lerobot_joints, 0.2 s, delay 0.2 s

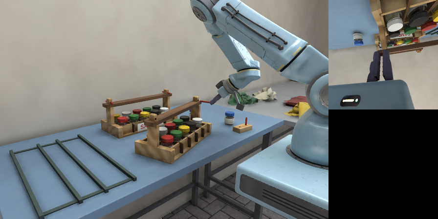R joints -20 53 -62 136 -36 -88 68, 508 -122 149, 68 19 -71, -26 97 0, 7. Torso joints 582. Base. Camera -93 696 383, 72 -64 -26, -67 -75 0
{"j1.pos": -20.2, "j2.pos": 52.6, "j3.pos": -61.7, "j4.pos": 135.7, "j5.pos": -35.5, "j6.pos": -88.2, "j7.pos": 68.3, "grip.pos": 9, "t1.pos": 581.8, "forward.pos": 0.0, "left.pos": 0.0, "turn_left.pos": 0.0}

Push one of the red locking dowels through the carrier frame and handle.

{"j1.pos": -20.5, "j2.pos": 52.7, "j3.pos": -61.0, "j4.pos": 134.4, "j5.pos": -35.2, "j6.pos": -87.4, "j7.pos": 68.6, "grip.pos": 0, "t1.pos": 581.8, "forward.pos": 0.0, "left.pos": 0.0, "turn_left.pos": 0.0}
